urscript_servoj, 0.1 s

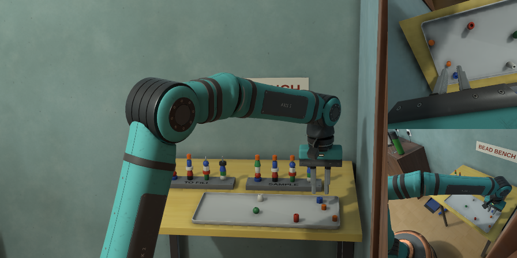R joints 54 17 91 0 72 -36, 504 -607 64, 0 0 -100, 31 95 0, 22. Camera -1025 -99 757, 95 -11 -30, -13 -99 -5
servoj([0.9400, 0.2903, 1.5933, -0.0005, 1.2568, -0.6246])
rq_move(203)

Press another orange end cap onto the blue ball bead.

servoj([0.9517, 0.2996, 1.6089, -0.0050, 1.2290, -0.6353])
